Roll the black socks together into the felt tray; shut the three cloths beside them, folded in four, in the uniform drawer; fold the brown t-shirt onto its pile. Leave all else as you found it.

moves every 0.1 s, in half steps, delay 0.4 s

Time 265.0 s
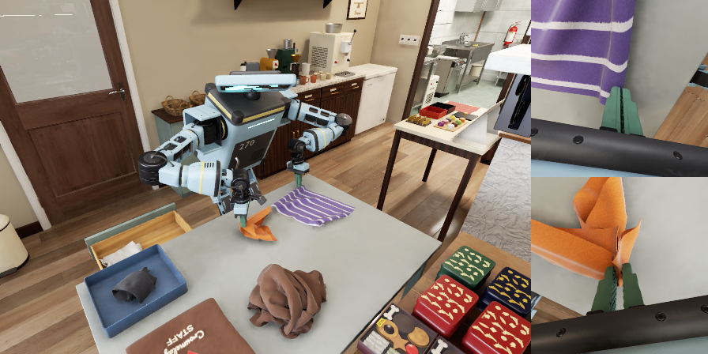C531 R480695482503600504493504400010e402627478 L547708574510598484428518567001e604642626

R513510513
R513512515e531496490
R511512515e525496492
R511512511e520508496
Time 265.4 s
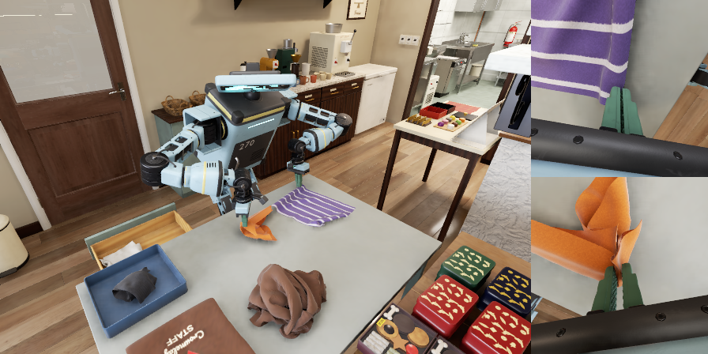C531 R481696484502600503492503400009e404627477 L547708575511598485428518567001e604642626

R508518507e516510497
R504524502
R504528502
R504528500
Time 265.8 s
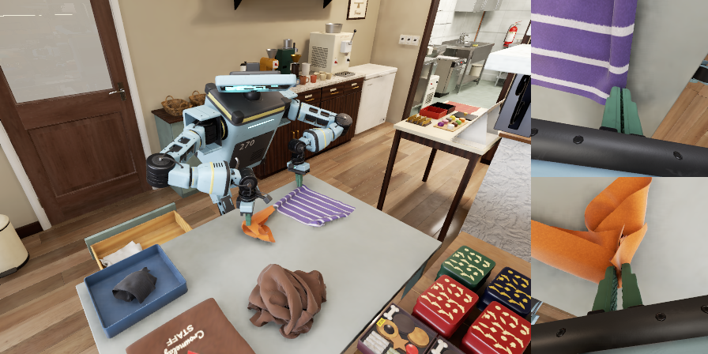C531 R484699489501600501492501400008e410627475 L548709576512598487427518567001e604642626

R502522500
R502516500498500500511
hold
hold
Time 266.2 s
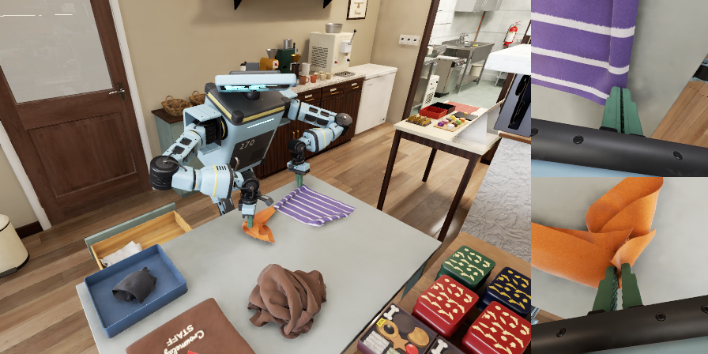C531 R486704490500600501492501400008e412630475 L548709577512598488427517566001e604642626

hold
R500498500500498500520
hold
R500494500500500500513
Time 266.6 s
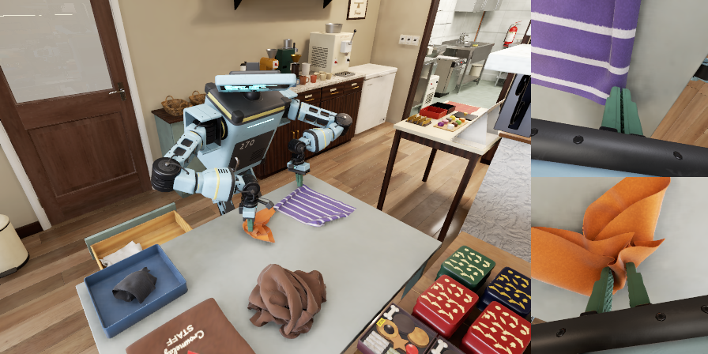C531 R486707490500600500492500400019e413631474 L548709577513598488427517566001e604642626

R500482502
R502468504500498500507
R503452508500496500500
R501440512500494500506
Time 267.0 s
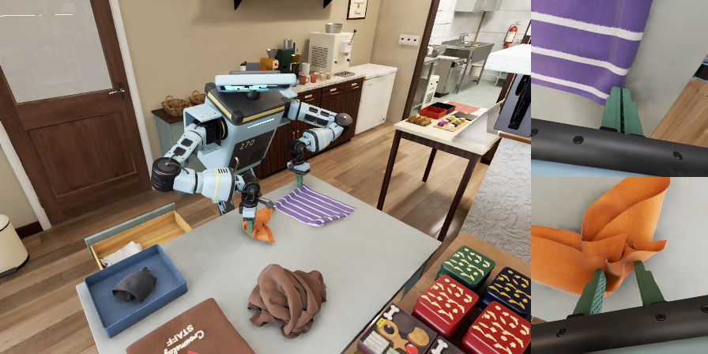C531 R486707490500600500493500400039e413631474 L549709577513598488427517566001e604642626

R503434516500494500500
R503438516500494502507
R505452518500492502500e512478497
R506466521502492500506e512480497
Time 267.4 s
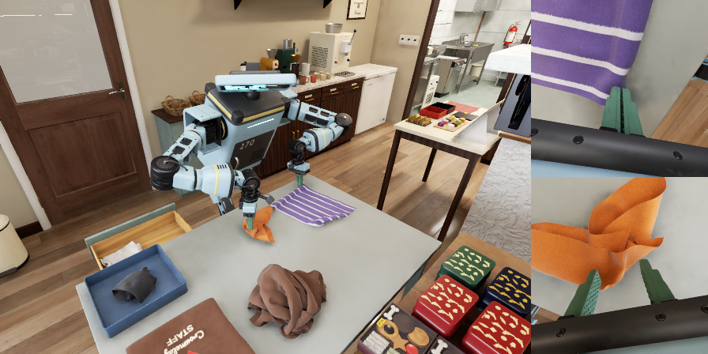C531 R486700491500600500494500400053e413629474 L549709577513598488427517566001e604642626

R510484523502492500500
R514498527500492500505
R522504534500492500500
R527508540500492500506
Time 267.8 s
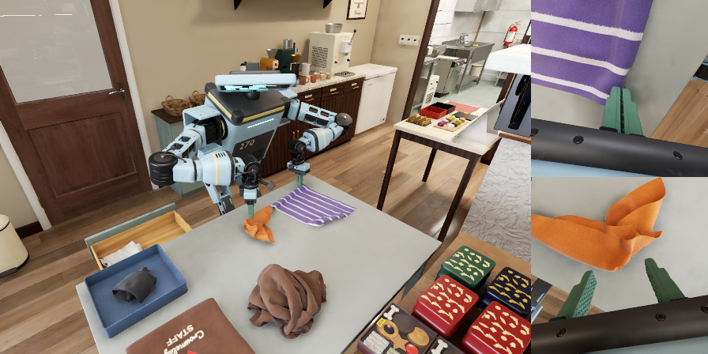C531 R487687495500600499499499400066e413624474 L549709577513598488427517566001e604642626

R533510545500492500500 L500500500
R535510547500492500505
R536510549500490500500
R534510549502490500506
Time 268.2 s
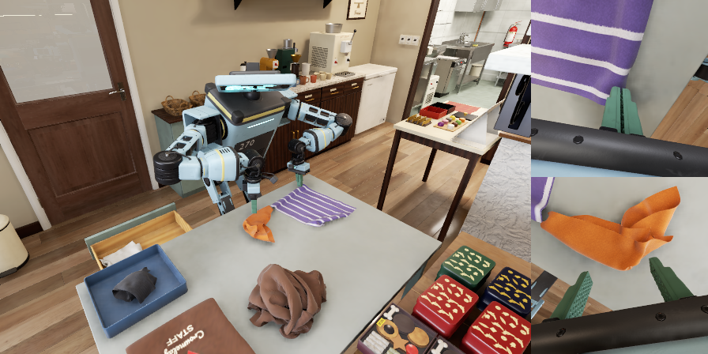C531 R491685502500600500506500400082e422624472 L548709577513598488427517566001e604642626

R533510545502492500500e558500500
R529508538500494498505
R524506532500494498500
R516506523500496500500
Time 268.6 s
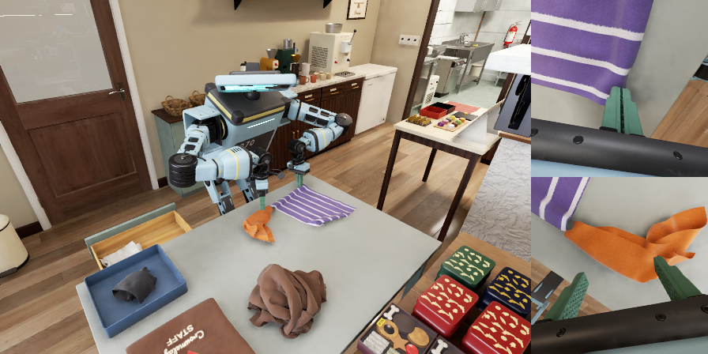C531 R498687511500600500512500401088e432625471 L548709577513598488427517566001e604642626

R509502513
hold
hold
hold
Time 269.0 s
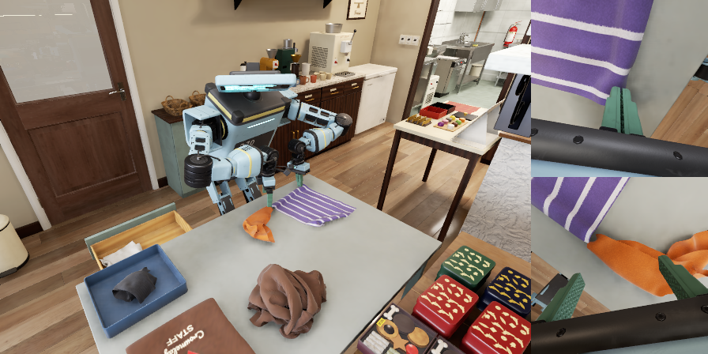C531 R504689520500600500518500402099e444626472 L549709577513598488427517566001e604642626

hold
R496498496500506500500
R493492489500514500503
R489488487500520500500
R485486485500524500500
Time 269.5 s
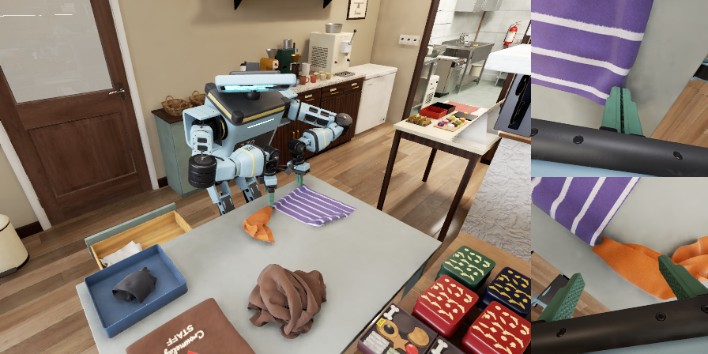C531 R505690521500600500518500402099e446626472 L548709577513598488427517566001e604642626

R483486483500528500500
R483484481500532500500
R481482481500534500500
R481482481500534502504
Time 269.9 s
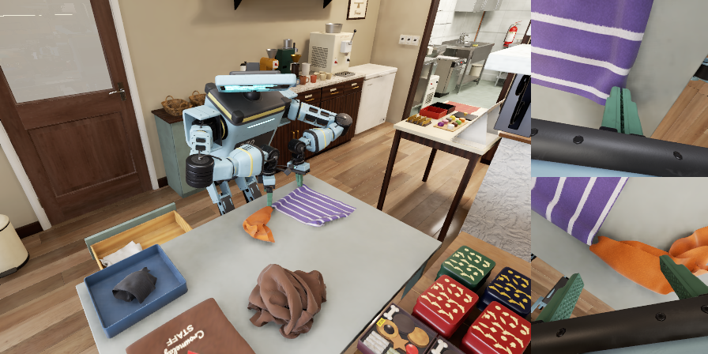C531 R503688519500600500507500400102e442625472 L548709577513598488427517566001e604642626

R482480479500534502500
R480480476500536500504
R480482478500536500500
R479482480500534500500e470484504
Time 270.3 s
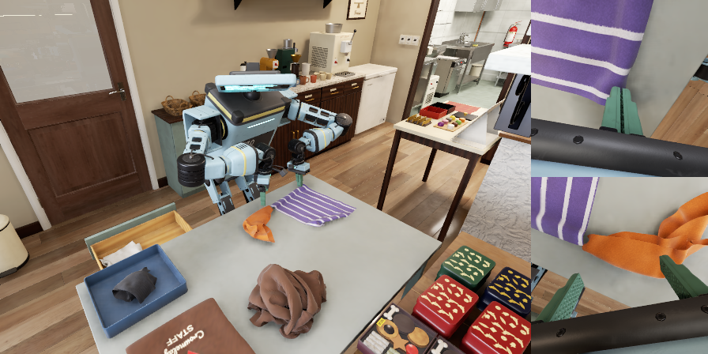C531 R500685515501600500485500401102e437624471 L549709577513598488427517566001e604642626

R481482481500532500500
R483482481500532502500
R485486483500528502500
R487488485500524500504
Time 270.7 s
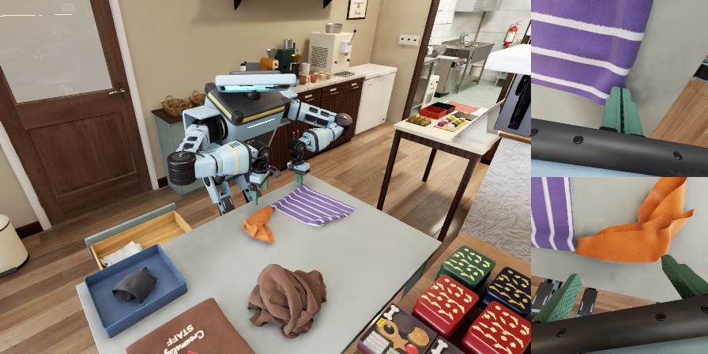C531 R495680510500600500456500410106e427621472 L548709577513598488427517566001e604642626

R489490489500518500500
R493492491500514500500
R496496496500508500500
R498498498
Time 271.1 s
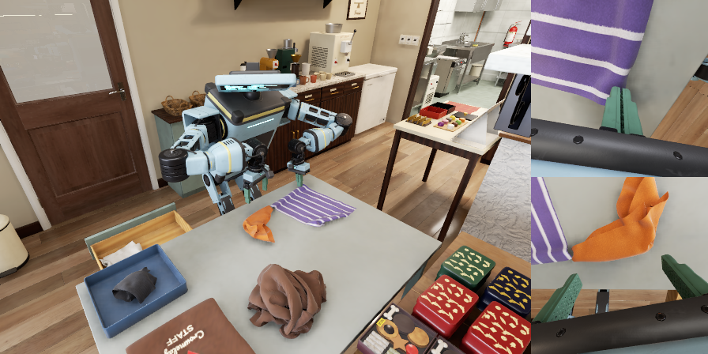C531 R491676506500600500437500423106e421620472 L548709577513598488427517566001e604642626

hold
hold
hold
hold
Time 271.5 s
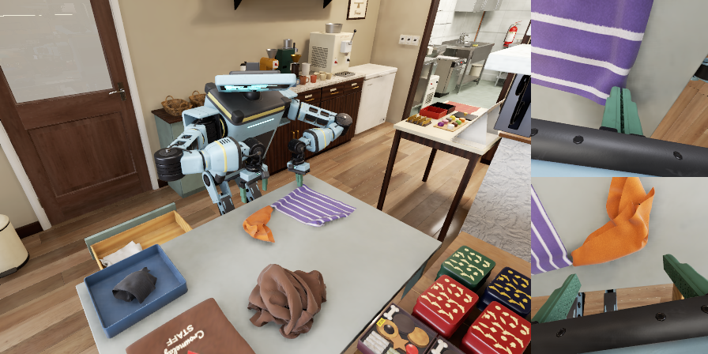C531 R490675505500600500430500429110e420620473 L548709577513598488427517566001e604642626

R509512485500502500492
R518522469500506500484
R527532456500508500500
R532538448500508500492
R535542440500510500500
R537544437498510500492e524514498
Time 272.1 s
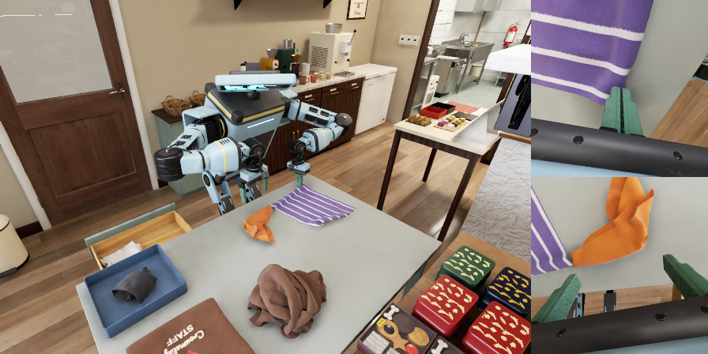C531 R491676502500600500429500429099e420621473 L548709577513598488427517566001e604642626

R537548437498510500500e526510496
R537548439500510498492
R532548444500508500500
R528544452498508500492
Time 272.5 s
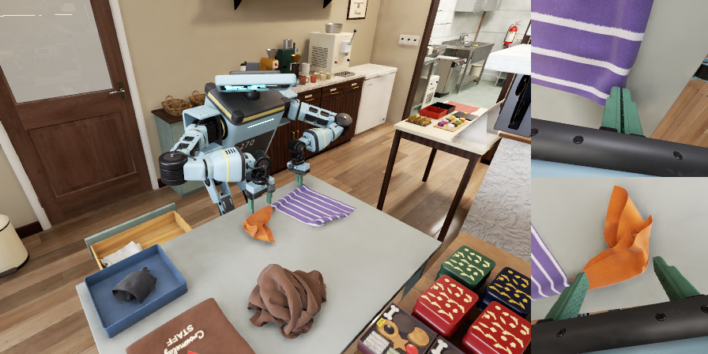C531 R497684492500600500425500434086e423624472 L548709577513598488427517566001e604642626

R521544465
R514540477498504498500
R507538490
R500536498
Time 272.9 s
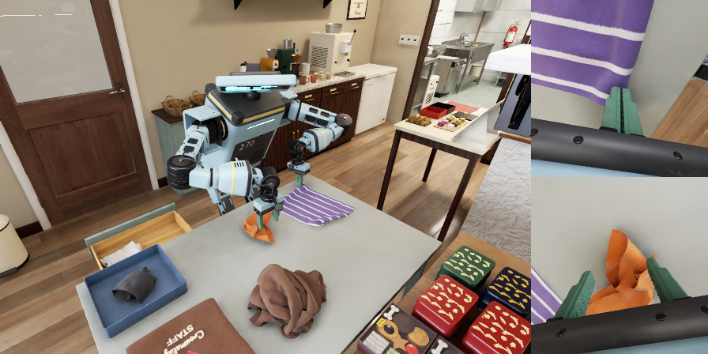C531 R505694479500600501421500439070e429627471 L549709577513598488427518566001e604643626

R500536500500500500500
R500534500
R500528500
R500520500
